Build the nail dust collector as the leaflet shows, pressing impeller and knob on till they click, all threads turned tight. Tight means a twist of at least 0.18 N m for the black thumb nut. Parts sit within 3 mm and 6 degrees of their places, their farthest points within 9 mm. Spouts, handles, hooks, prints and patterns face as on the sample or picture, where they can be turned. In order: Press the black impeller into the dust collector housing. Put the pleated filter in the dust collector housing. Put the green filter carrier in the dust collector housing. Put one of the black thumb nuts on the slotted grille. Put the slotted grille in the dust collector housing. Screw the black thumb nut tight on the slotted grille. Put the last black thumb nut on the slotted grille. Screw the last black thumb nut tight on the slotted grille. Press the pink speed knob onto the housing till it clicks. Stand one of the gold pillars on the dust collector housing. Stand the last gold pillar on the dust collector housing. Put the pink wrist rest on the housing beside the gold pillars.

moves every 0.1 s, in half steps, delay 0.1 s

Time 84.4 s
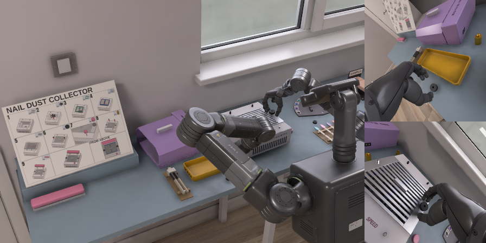C535 R599746625500600500434500576042t515519625i523575626m506576625r490542559l478541553e679736581 L546757545500600500600500493042t515481624i524425625m507424625r490460566l479462559e512680503

Rr500500504
Rr500500502l500500502
Ri501500500r500500502
Rr500500502
Rr500500502l501500502
hold
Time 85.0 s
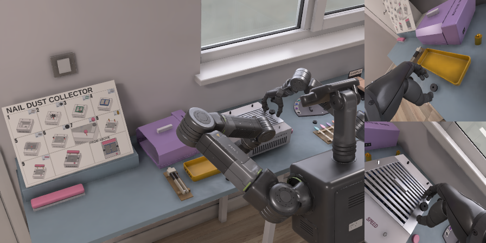C535 R599746625500600500434500576050t515514625i524579626m506580625r490541565l478540558e679736581 L546757545500600500600500493042t515481624i524425625m507424625r490460566l479462559e512680503

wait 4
R491494509507500505500
R482494518512500512500
R470494516511500510500
R464496508
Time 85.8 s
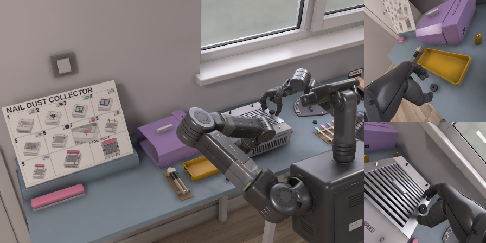C535 R598745627496600504435495575050t515514625i524579626m506580625r490541566l479540559e679736581 L546757545500600500600500493042t515481624i524425625m507424625r490460566l479462559e512680503

R462496509
R468498517t501506499
R481498529t501509499
R497498535t498510499
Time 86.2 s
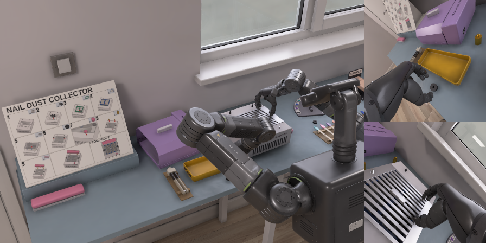C535 R591745629495600506435492575057t517508625i524579626m506580625r490541566l479540559e674736581 L546757545500600500600500493042t515481624i524425625m507424625r490460566l479462559e512680503

R514498533t497508499
R528498526t495505500
R536498511t494501500
R538498495t496498500
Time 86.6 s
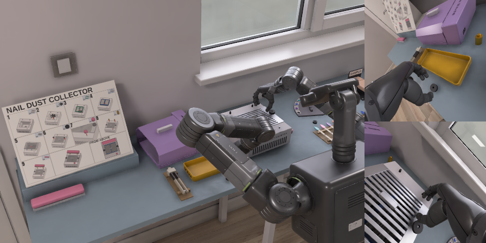C535 R592745635495600506435492575045t517520624i524579626m506580625r490541566l479540559e673735582 L546757545500600500600500493042t515481624i524425625m507424625r490460566l479462559e512680503

R530498479t497495500
R520498468t499494501
R502500463t501492501
R488498466t503493501
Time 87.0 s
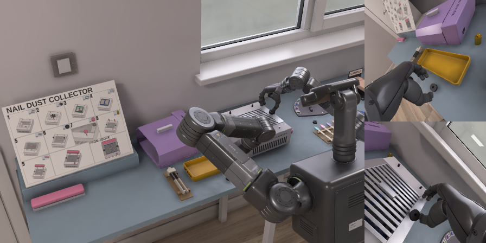C535 R598745633495600506435492575045t511519623i524579626m506580625r490541566l479540559e678736581 L546757545500600500600500493042t515481624i524425625m507424625r490460566l479462559e512680503

R474496473t505494501
R463498482t508497501
R462498498t509501501
R465498515t508506500
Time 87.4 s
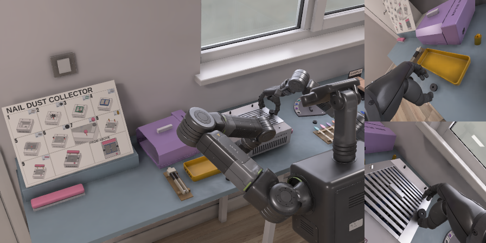C535 R595745628495600506435492575057t510507624i524579626m506580625r490541566l479540559e677737581 L546757545500600500600500493042t515481624i524425625m507424625r490460566l479462559e512680503

R481496529t505509500
R494496534t502511500
R514496533t498510500
R525496526t495507499e516492501
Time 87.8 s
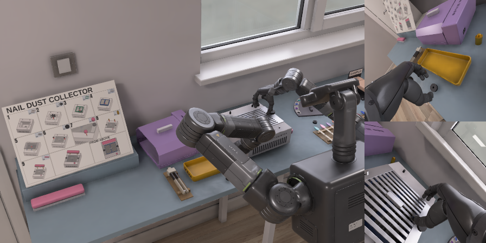C535 R590746632495600506435492575053t522511625i524579626m506580625r490541566l479540559e672736581 L546757545500600500600500493042t515481624i524425625m507424625r490460566l479462559e512680503

R536498511t493503499
R539498497t492499500
R533500480t493494500
R523500469500500500500t495490501
